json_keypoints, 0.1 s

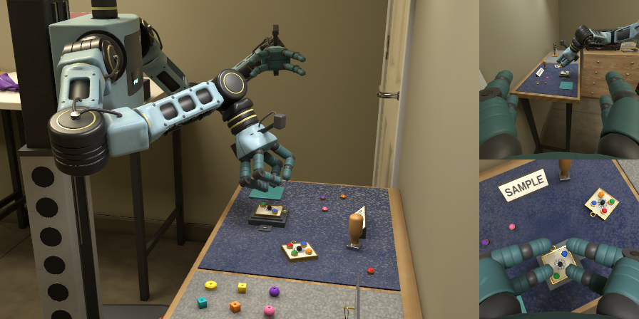R 460 -386 69, 47 -34 -81, -59 -81 0, 14, tips 19 -15 109, 19 15 109, -19 15 109, -19 -15 109. L 482 89 227, -1 -100 -7, -100 2 -4, 112, tips 19 66 131, 19 -66 131, -19 -66 131, -19 66 131. Camera 389 -1342 467, -1 94 -33, 100 1 0
{"right": {"points": [403.0, -344.6, 166.0, 469.9, -372.0, 68.7, 449.9, -399.5, 68.6], "thumb": [18.5, -15.2, 109.3], "index": [18.6, 15.0, 109.4], "middle": [-18.6, 15.2, 109.3], "ring": [-18.6, -15.0, 109.4]}, "left": {"points": [483.1, 209.0, 235.7, 415.8, 90.3, 224.6, 547.4, 88.3, 229.9], "thumb": [18.6, 66.1, 131.0], "index": [18.6, -66.2, 131.0], "middle": [-18.6, -66.2, 131.0], "ring": [-18.6, 66.2, 131.0]}}

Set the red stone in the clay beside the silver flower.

{"right": {"points": [440.2, -393.7, 184.0, 507.1, -420.3, 86.6, 487.7, -447.8, 86.6], "thumb": [18.6, -15.3, 109.3], "index": [18.6, 15.1, 109.3], "middle": [-18.6, 15.0, 109.5], "ring": [-18.6, -15.2, 109.4]}, "left": {"points": [483.1, 208.9, 235.6, 415.8, 90.2, 224.5, 547.4, 88.1, 229.9]}}
